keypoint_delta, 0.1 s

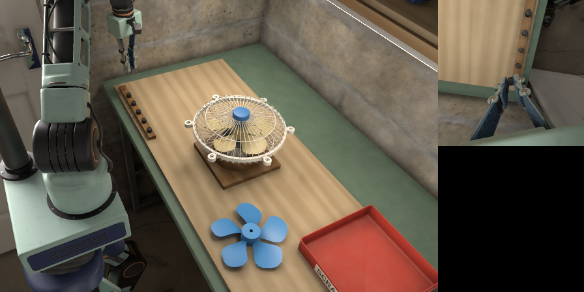R -264 767 1154, 0 100 -1, -61 -1 -79, 14. Base. Camera 913, 4 70 71, 100 -5 0

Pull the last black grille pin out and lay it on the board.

R477540512490499491509499512 B500500500
